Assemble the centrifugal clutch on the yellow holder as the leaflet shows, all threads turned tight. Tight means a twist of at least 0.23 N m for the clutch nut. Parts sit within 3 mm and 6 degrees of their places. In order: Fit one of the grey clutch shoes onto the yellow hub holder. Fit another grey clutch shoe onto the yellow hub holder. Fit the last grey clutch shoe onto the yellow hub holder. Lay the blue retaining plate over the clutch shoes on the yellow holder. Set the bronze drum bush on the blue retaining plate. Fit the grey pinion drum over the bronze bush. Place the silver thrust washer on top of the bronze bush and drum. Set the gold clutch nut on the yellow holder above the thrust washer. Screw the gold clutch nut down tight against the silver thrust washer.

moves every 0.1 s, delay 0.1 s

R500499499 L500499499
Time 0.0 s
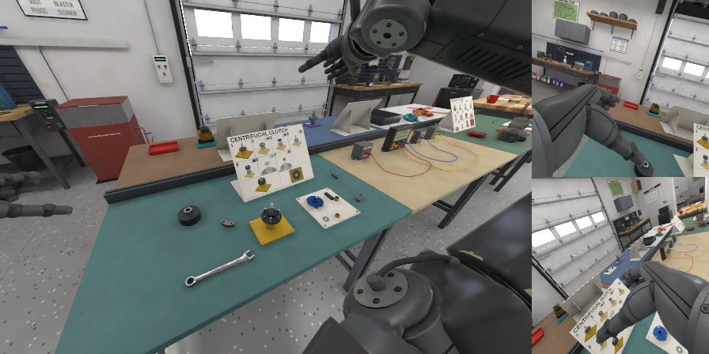C533 R527502364438544565571497570081t513490603i518589604m503590605r489590602l476588586e596514282 L410544306533544584583530452080t513510603i518411604m503411605r489410602l476412586e379564200

B500496497
B501486489
B501472478
R506502503 B502460468
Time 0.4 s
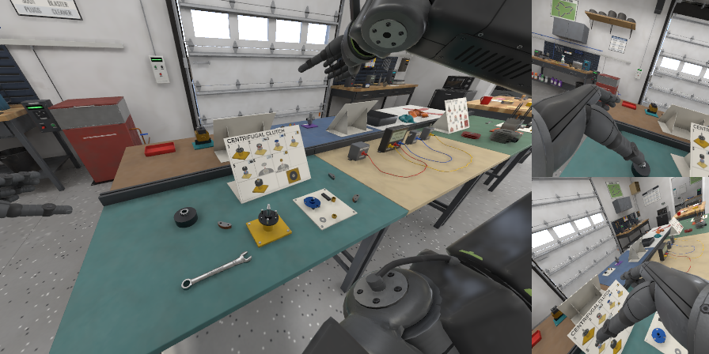C533 R527501364438544565571497570081t513490603i518589604m503590605r489590602l476588586e598514284 L411544306533543584583529452080t513510603i518411604m503411605r489410602l476412586e381564201

B502450461
B501444456
B501441454
L501499496 B501444455
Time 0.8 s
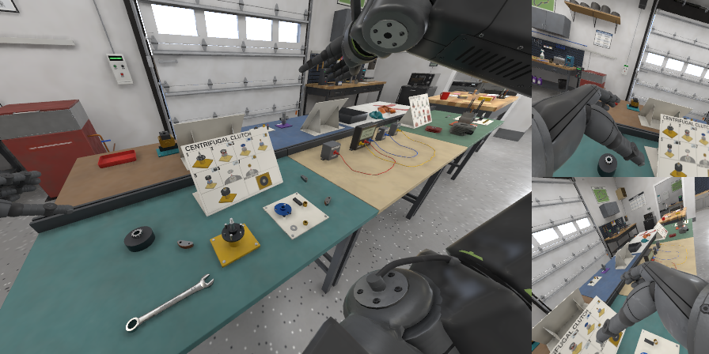C533 R527502363438544565571498570081t513490603i518589604m503590605r489590602l476588586e596514282 L410544306533544584583530452080t513510603i518411604m503411605r489410602l476412586e379564199

B501449460
B501458467
B502470477
B501485488
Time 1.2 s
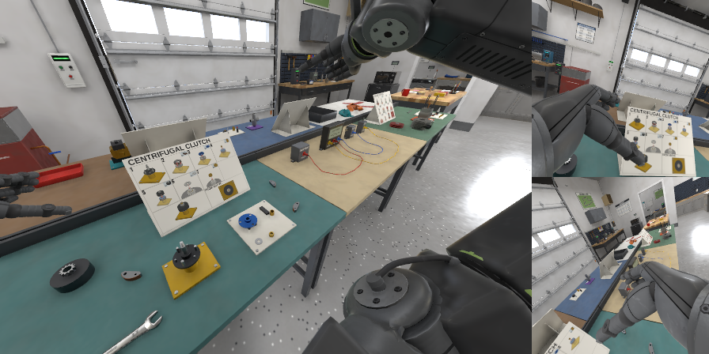C533 R526502363438544565571498570081t513490603i518589604m503590605r489590602l476588586e594513281 L410544305532544584583530452080t513510603i518411604m503411605r489410602l476412586e377564197

hold
hold
hold
hold
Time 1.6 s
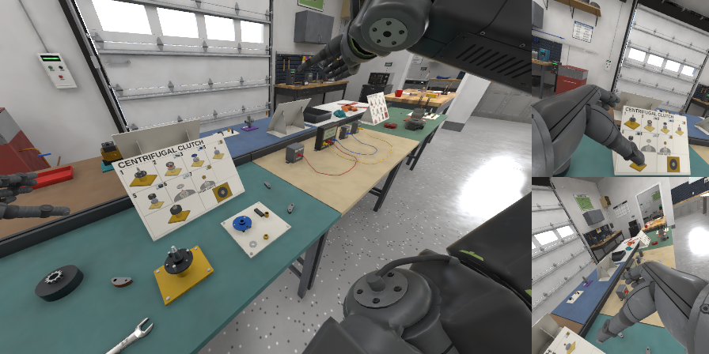C533 R527501363438544565571497570081t513490603i518589604m503590605r489590602l476588586e597514283 L410544306533543584583530452080t513510603i518411604m503411605r489410602l476412586e380564200

hold
hold
hold
hold
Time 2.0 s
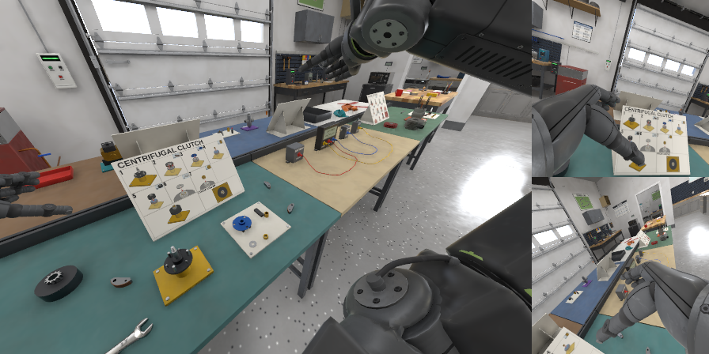C533 R527502364438544565571498570081t513490603i518589604m503590605r489590602l476588586e596514282 L410544306533544584583530452080t513510603i518411604m503411605r489410602l476412586e379564199

hold
hold
hold
Lm500501500
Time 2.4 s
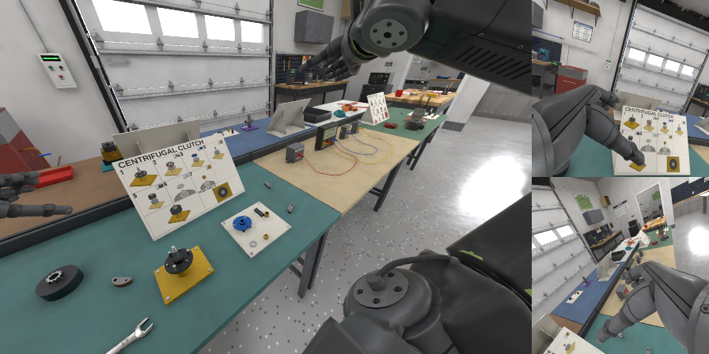C533 R527502364438544565571497570081t513490603i518589604m503590605r489590602l476588586e596514282 L410544306533544584583530452080t513510603i518411604m503411605r489410602l476412586e379564199

Li498500500m500516499r500509501l500502501
Li497500500m500537488r500536496l502520506
Li496500500m501546468r502553473l505545497
Li497500500m502534464r502543457l506551473
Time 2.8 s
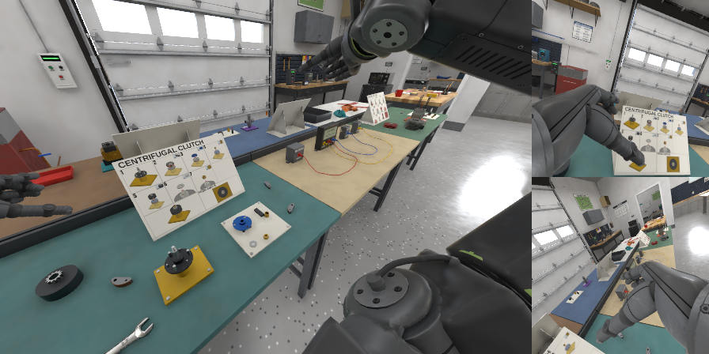C533 R527502364438544565571497570081t513490603i518589604m503590605r489590602l476588586e596514282 L410544306533544584583530452064t513510603i514411604m504456583r490458586l480448589e379564200

Lm501515474r502519463l503531461
Ll501509472
Lm500501494l500500487
Lr500499496l501500495
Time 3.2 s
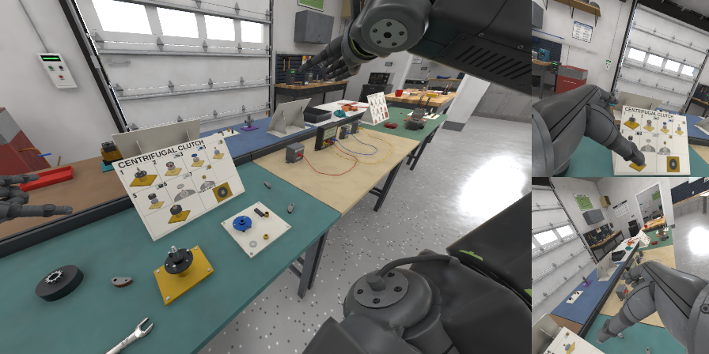C533 R527502364438544565571497570081t513490603i518589604m503590605r489590602l476588586e596514282 L410544306533544584583530452060t513511603i513411604m505464564r491467559l482468552e379564200

L498504500499503500500t500494501i500505501
L495511502497507500500t500489501i500511501
L490524504494513499500t500488501i500512501
L486539506492518499500t500488500i500512500
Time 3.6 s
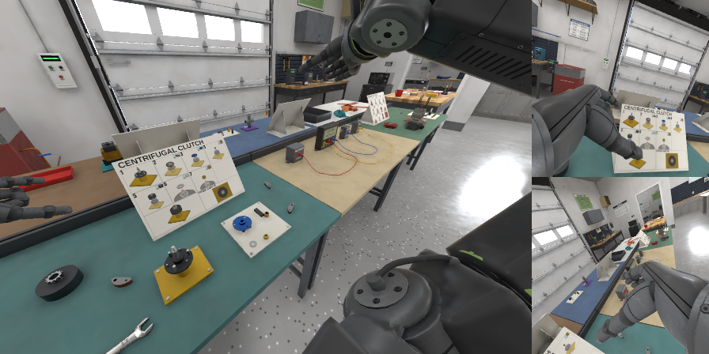C533 R527502364438544565571497570081t513490603i518589604m503590605r489590602l476588586e596514282 L409547307538546580580528447045t513500605i513422605m505464563r491466556l482468550e379565198

L484551507490521499500t500495501i500506501m500500499r500500499
L482558508490523500500t500484499i500516499m500500498r500500498l500500498
L481562509490523501500t500498500i500502500m501500500r500500499l500499500
L481563509490523501500t501487499i501512499m500500499r500500499l500499499
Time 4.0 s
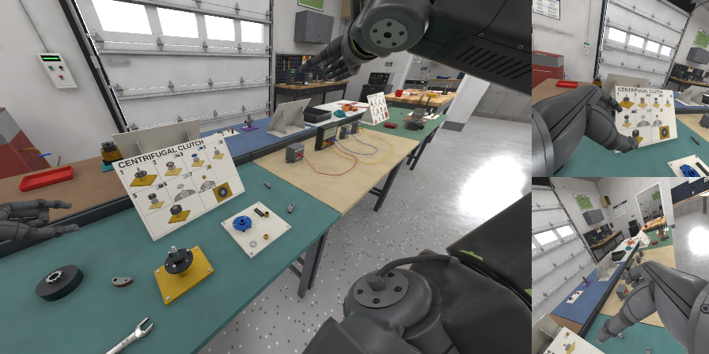C533 R527502364438544565571497570081t513490603i518589604m503590605r489590602l476588586e596514283 L405565309555554563564520426026t513488605i513435605m505464562r492466555l482467549e380567193

L480563509490523502500t500504500i500494500m500500501r500500501l500500501
L481563510490523503500
L482562510491524504500
L484562510492525505500
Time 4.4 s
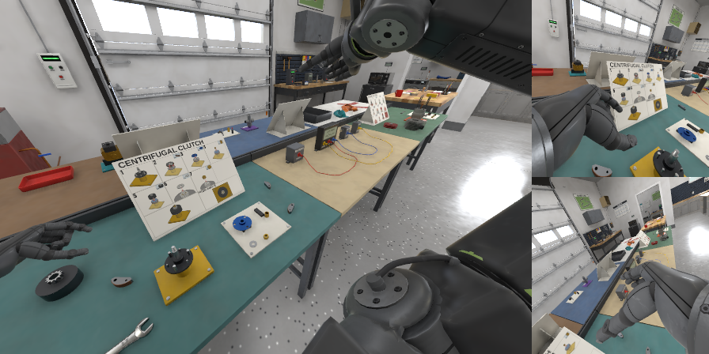C533 R527502364438544565571497570081t513490603i518589604m503590605r489590602l476588586e596514282 L398587312568563538541511409032t513491605i513430605m505464563r492466555l482467550e381572199

L485562509492525505500
L486562509492525506500
L487560509493523506500
L489558508493522507500e517512550
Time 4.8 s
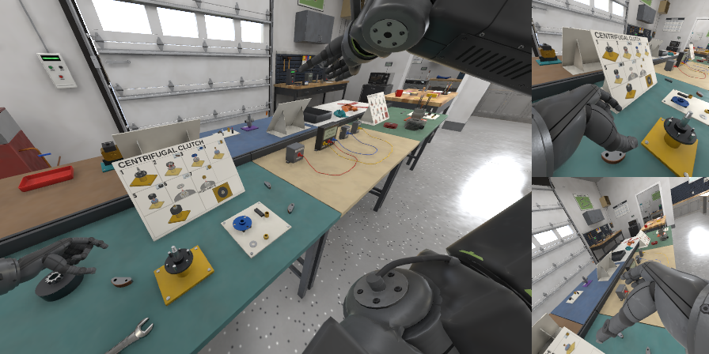C533 R527502363438544565571497570081t513490603i518589604m503590605r489590602l476588586e596514282 L394605314571568517518505402032t513492605i513429605m505464563r492466555l482467550e385581212

L492551506495518506500e516508545
L494542504496515505500
L497529502497510504500
L498516500
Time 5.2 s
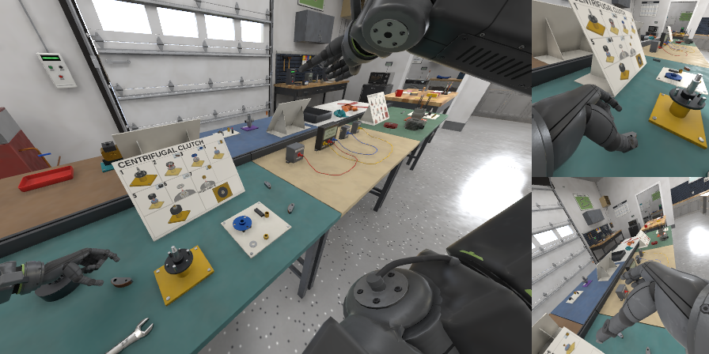C533 R527502363438544565571497570081t513490603i518589604m503590605r489590602l476588586e596514282 L392619316569572500500501400032t513492605i513429605m505464563r492466555l482467550e390583224

hold
hold
hold
hold
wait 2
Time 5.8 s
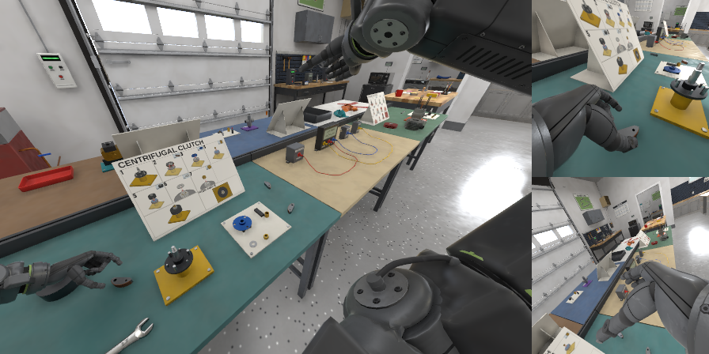C533 R527502363438544565571497570081t513490603i518589604m503590605r489590602l476588586e596514282 L392621316568573498498500400032t513492605i513429605m505464563r492466555l482467550e390583226

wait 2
L500507498t500496500i500504500
L499516498t500494500i500505500
L499523498i500505500
L500524498t500496500i500505500
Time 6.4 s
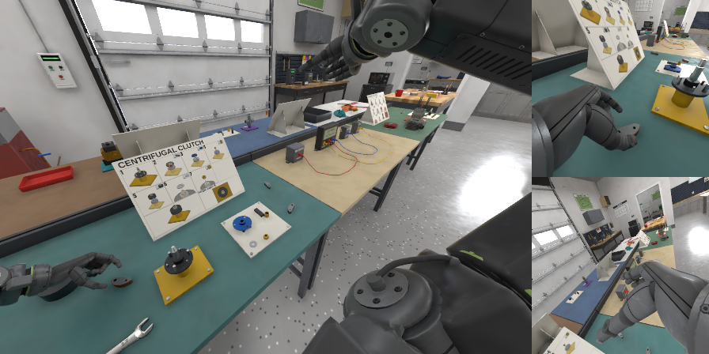C533 R527502363438544565571497570081t513490603i518589604m503590605r489590602l476588586e596514282 L391626316568573498498500400024t513486605i513435605m505464563r492466555l482467550e391585227

L500520498t500496500i500505500
L500514499t500496500i500505500
L500509499t500496500i500505500
Lt500495500i500505500
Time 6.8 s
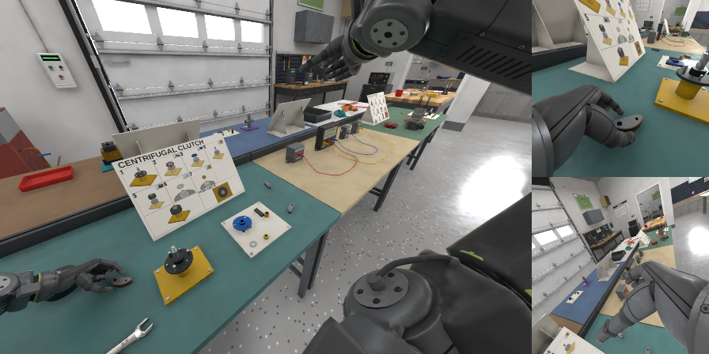C533 R527502363438544565571497570081t513490603i518589604m503590605r489590602l476588586e596514282 L391631315568573498498500400017t513482605i513441605m505464563r492466555l482467550e393587228

Lt500495500i500505500
Lt500495500i500505500
Lt500495500i500505500
Lt500495500i500503500
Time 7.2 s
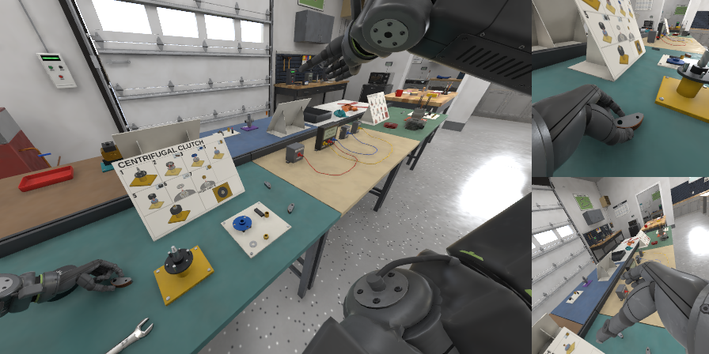C533 R527502363438544565571497570081t513490603i518589604m503590605r489590602l476588586e596514282 L391631315568573498498500400009t513477605i513445606m505464563r492466555l482467550e393587228

Lt499495500i499499500
Lt500496499i500505499
L501500499t500491497i501511497m500500498r500500498l500500498
Lt502486495i503517494m500500497l501500498
Lr500500497
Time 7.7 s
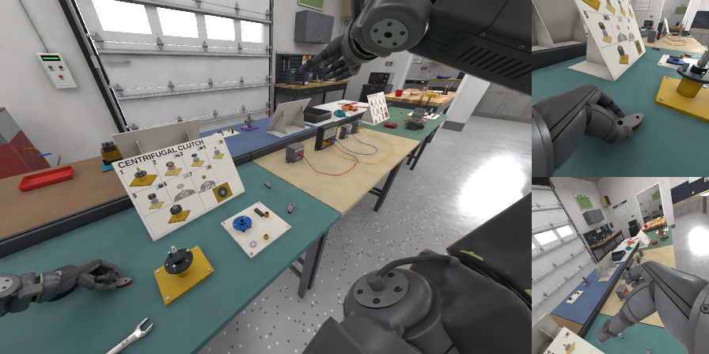C533 R527502363438544565571497570081t513490603i518589604m503590605r489590602l476588586e596514282 L391631315568573499498500400006t513474605i513447605m505464560r492466554l482467548e393587228

Lt501485495i502516495m500500497l501499498
Li502515495r500500498
Lm500500497r500500498l500500498
Ll501501499
hold
hold
hold
hold
Lt502485495
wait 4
L502487498500497500500
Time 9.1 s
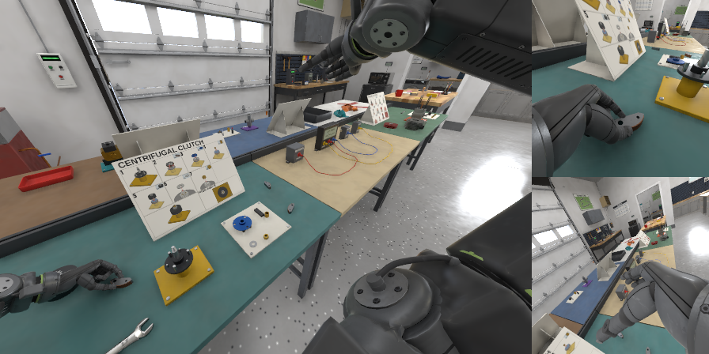C533 R527502363438544565571497570081t513490603i518589604m503590605r489590602l476588586e596514282 L391631315568573499498500400006t513474604i513447605m505464556r492467551l483467546e393587228

L506475498500495500500
L516462496500490500500
L527454494500487500500e478484459
L541453492500484500500
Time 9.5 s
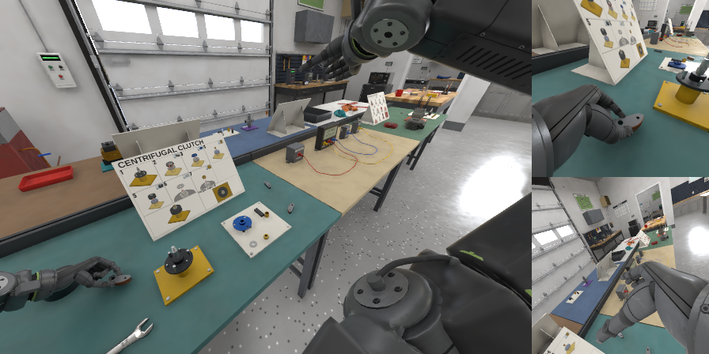C533 R527502363438544565571497570081t513490603i518589604m503590605r489590602l476588586e597514282 L395622315567574504506499400006t513474604i513447605m505464556r492467551l483467546e389585220

L552456491501482500500
L561460490501481499500
L566464489501480498500
L569466488501480498500
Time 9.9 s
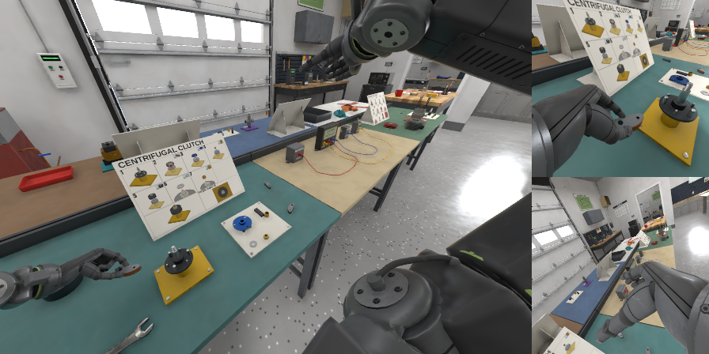C533 R527502363438544565571497570081t513490603i518589604m503590605r489590602l476588586e596514282 L409611314565575516524499403006t513474604i513447605m505464556r492467551l483467546e383577208

L570468489501480498500
L569473491501479498500
L563480495502478499500
L548494502502478499500
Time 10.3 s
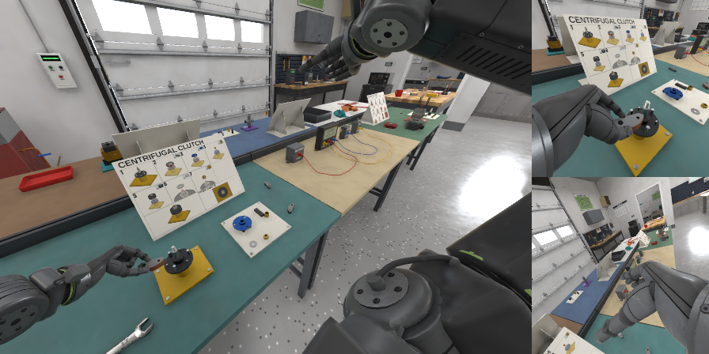C533 R527502363438544565571497570081t513490603i518589604m503590605r489590602l476588586e596514282 L430602311560575529544499410006t513474604i513447605m505464556r492467551l483467546e382575210

L532508509502479499500
L515517512502483499500
L504520511501488499500
L499515507
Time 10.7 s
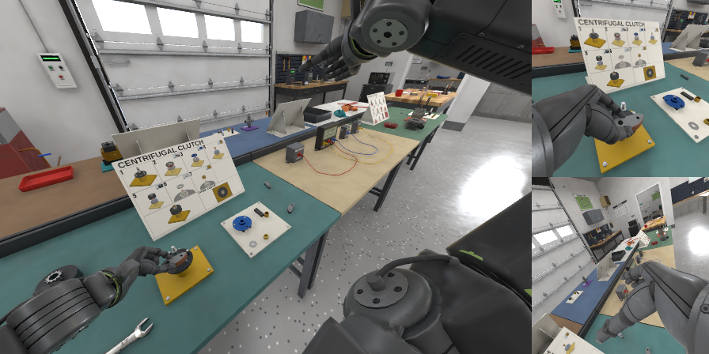C533 R527502364438544565571497570081t513490603i518589604m503590605r489590602l476588586e596514282 L440605314552574543563500423006t513474604i513447605m505464556r492467551l483467546e386583217

hold
hold
L500501499
hold
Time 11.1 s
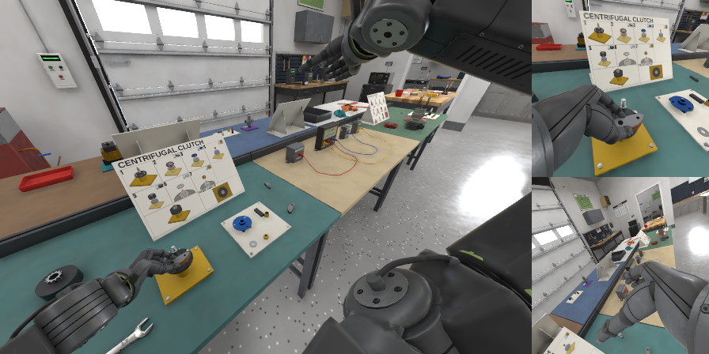C533 R527502363438544565571497570081t513490603i518589604m503590605r489590602l476588586e596514282 L440608316552573544565500424006t513474604i513447605m505464556r492467551l483467546e387585218

hold
L497501501503501498500
L495503502504503496500
L495505502504503496500
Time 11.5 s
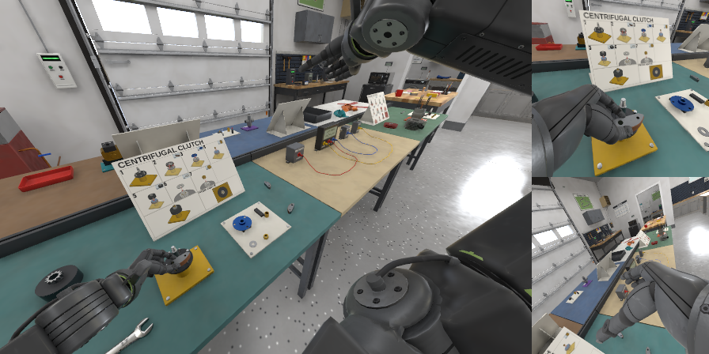C533 R527502364438544565571497570081t513490603i518589604m503590605r489590602l476588586e596514282 L439608316553572545565500424006t513474604i513447605m505464556r492467551l483467546e387585217

L497506501
L499506500
L500506499
L500507499
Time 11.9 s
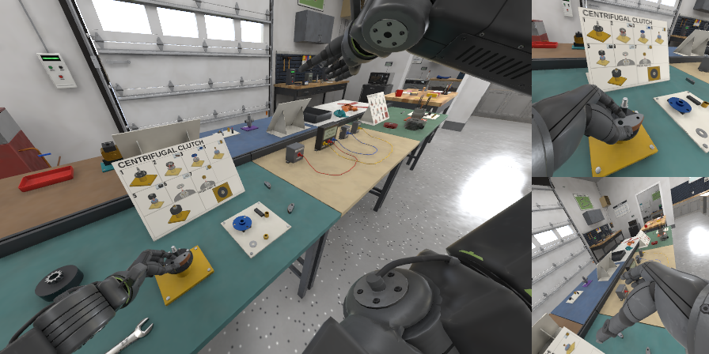C533 R527502364438544565571497570081t513490603i518589604m503590605r489590602l476588586e596514282 L438610317556570545563500422006t513474604i513447605m505464556r492467551l483467546e388587215

L500507498
hold
hold
hold
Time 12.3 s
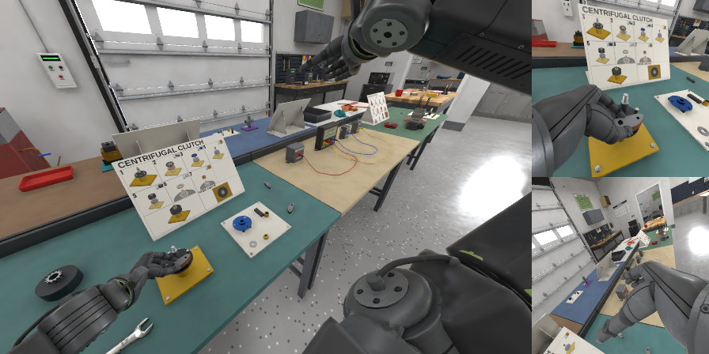C533 R527502364438544565571497570081t513490603i518589604m503590605r489590602l476588586e596514282 L438612317556570545563500422006t513474604i513447605m505464556r492467551l483467546e388588215

hold
L500499499
hold
Rm500499500
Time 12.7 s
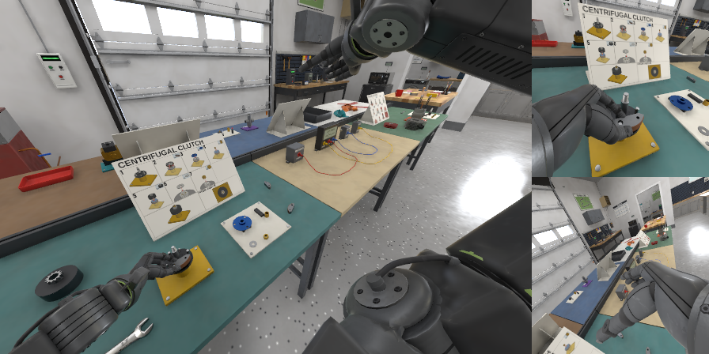C533 R527502363438544565571497570081t513490603i518589604m503590605r489590602l476588586e596514282 L438612317556570545563500422006t513474604i513447605m505464556r492467551l483467546e388588215

Ri498500500m500487500r500493501l500499501
Ri497500500m500460488r500468497l501483506
Ri496500500m501454471r501447475l505456499
Ri497500500m502466461r502456458l506448476
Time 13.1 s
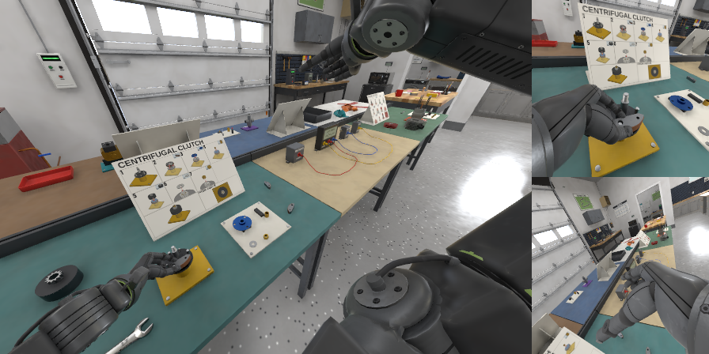C533 R527502363438544565571497570068t513490603i515589604m504551593r490555597l478566592e596514282 L438612317556570545563500422006t513474604i513447605m505464556r492467551l483467546e388588215

Rm502486470r501479463l504466460
Rr501496480l501490469
Rr500499495l500501485
Rr500500498
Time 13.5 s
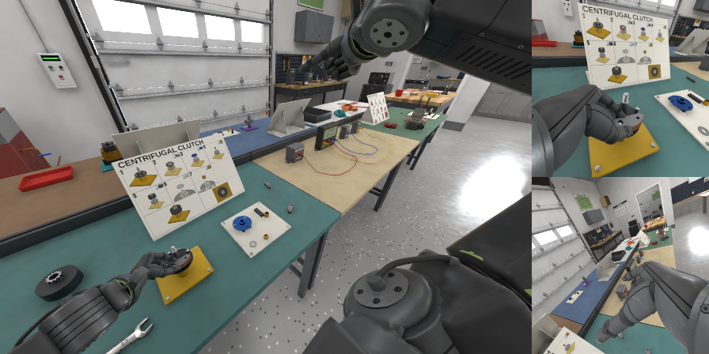C533 R527502364438544565571497570061t513489603i513589604m505537563r491533560l482532553e596514282 L438612317556570545563500422006t513474604i513447605m505464556r492467551l483467546e388588215

R500501499499498498500t500505501i500495501r500501496l500500498 L500500498t501492498i501508498l500501500
R500505502496493495500t500511501i500490501 Lt500499500i500501500l500500501
R500512505493488492500t500512501i500487501 L501500497t500501500i500499500l500499500
R500520507490485489500t500512500i500488500 L502499496t500502500i500499500l500499500
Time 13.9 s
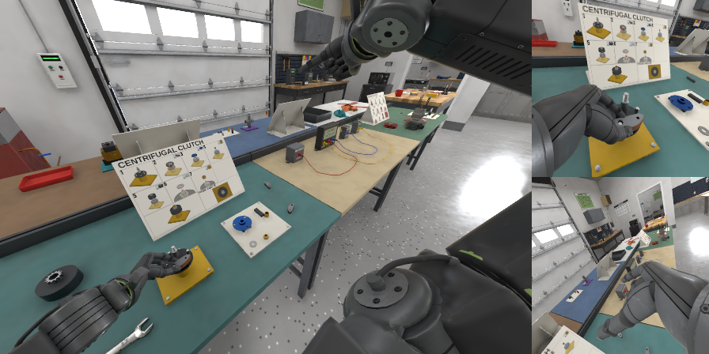C533 R527503364437548561569497573049t513497605i513581605m506537563r491534556l482533551e597515284 L438612317556570545563500422008t513475605i513446606m505464556r492467551l483468546e388588215

R500527508490483487500t500504500i500495500l501500499 L499494493t500502500i500499500
R500533509490482486500t500515500i500485500m500500498r500500498l501500498 L494488488t500503500i500498500
R500535509490482485500t500504500i500498500m499500500r500499500l501500500 L487480481t500506500i500495499m500500502r500500502l500500501
R499537509491482485500t500511499i500490499m500500499r500500499l500500499 L480475474500499500500t500505500m500501503r500500503e486479473
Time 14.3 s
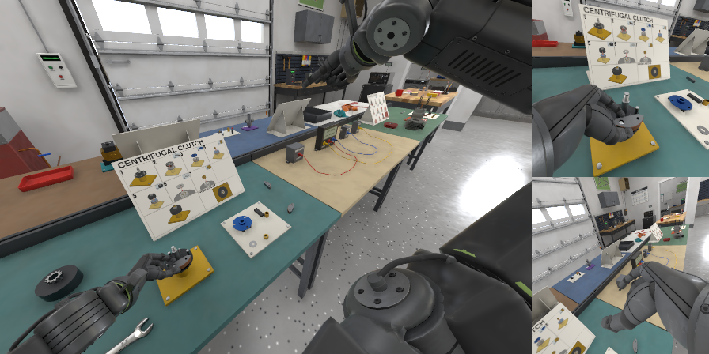C533 R527512366435562544554497584029t513510605i513566606m505537562r491534555l482533549e598521289 L438610314555570546563500423012t513478605i513443606m505464556r492466551l482467546e386586212

R499537509492482484500t500497500i500505500m500500501r500500501l500500501e500509514 L472474465500497500500i500497500m500500504l500500503e485476461
R498538509493482484500t500496500e498502508 L464474456501494499500m500499504r500500502e486474447
R498538509493482483500e496500509 L459476449501492499500r500500502
R499538509494482483500e496503512 L456476444501491499500l500500501
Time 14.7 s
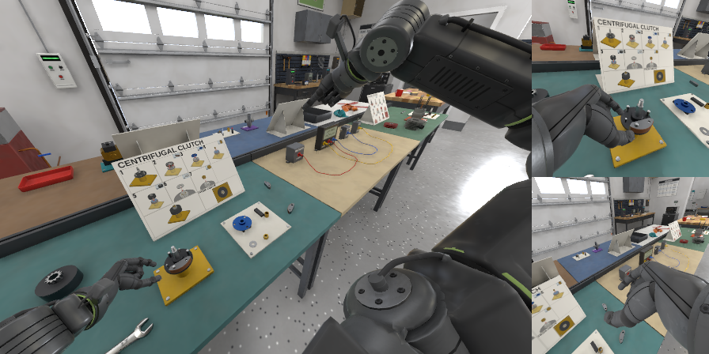C533 R526525369440576525536498593031t513510605i513570605m505537562r491534555l482533550e598523293 L429603304554569548566500425018t513482605i513439606m505464561r492467554l482467549e382579197

R499538509495482482500e496507516 L455477442501491499500i499501500
R498538510496482482500 L455477442501491499500
R498539510497482482500 L455477442501491499500
R498539509498482482500 L455476442500491499500
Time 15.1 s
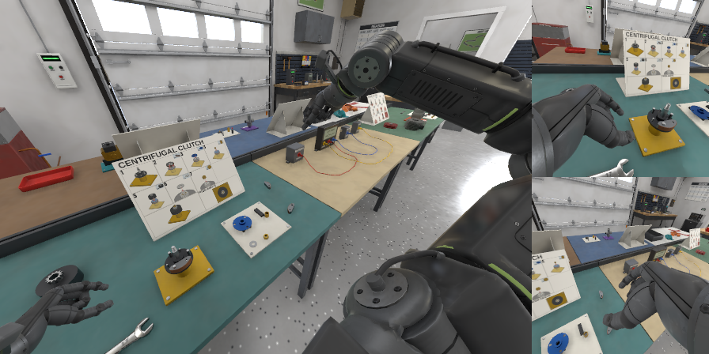C533 R526537372452587509517498599033t513508605i513570605m505537563r491534556l482533550e597526298 L414596287549568554574501432018t513482605i512439606m505463562r492467555l482467550e383569174

R498539508499482482500 L456477443500491499500
R498539508500482482500 L456477444501491499500
R498539509501482482500 L461479449501492499500
R498539509501482482500 L467482457501493500500
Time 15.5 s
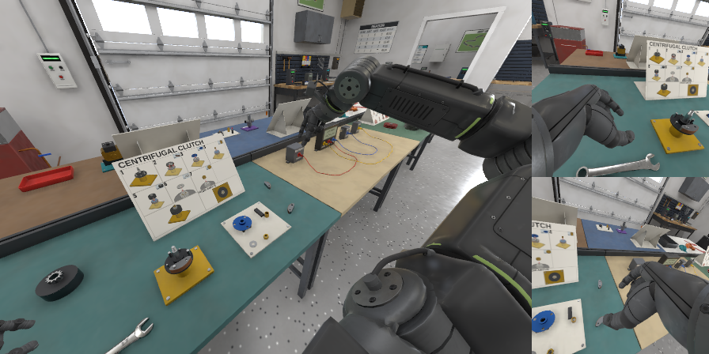C533 R526550375469595500496499600033t513508605i513570605m505537563r491534556l482533550e595529304 L400589270544567559580500440018t513482605i512439606m505463562r492467555l482467550e392558153

R498539509502482483500 L476487470501495500500
R497539508503482483500 L486492482
R497539508504482483500
R497539507505482483500
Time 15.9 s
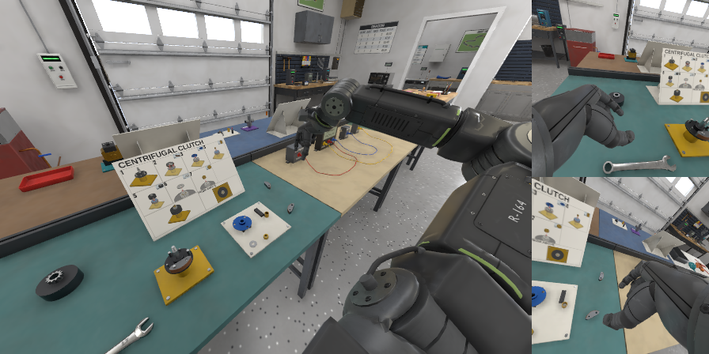C533 R526562378488599498476499597033t513508605i513570605m505537563r491534556l482533550e593532309 L393585261541567562583501444018t513482605i512439606m505463562r492467555l482467550e398554145

R498539507506482483500
R498540506507482483500
R499540506508482484500
R498540506509481484500e496507508
